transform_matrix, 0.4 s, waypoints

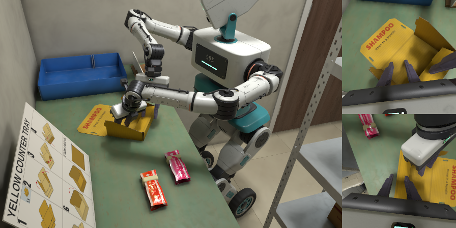R 455 2 56, 23 21 -95, 68 -73 1, 40. L 566 -39 18, 3 -48 -87, -100 -5 -1, 40. Base. Camera 949 835 748, -48 -66 -58, -82 57 3
right matrix: 0.695 0.681 0.230 0.455 0.649 -0.732 0.206 0.002 0.309 0.006 -0.951 0.056; gripper: 0.040
left matrix: 0.042 -0.999 0.033 0.566 -0.874 -0.053 -0.483 -0.039 0.484 -0.009 -0.875 0.018; gripper: 0.040
base: 0.000 0.000 0.000

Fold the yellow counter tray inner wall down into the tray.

right matrix: 0.696 0.681 0.228 0.460 0.650 -0.732 0.204 -0.002 0.306 0.007 -0.952 0.038; gripper: 0.023
left matrix: 0.045 -0.999 0.028 0.565 -0.879 -0.053 -0.474 -0.037 0.475 -0.003 -0.880 0.007
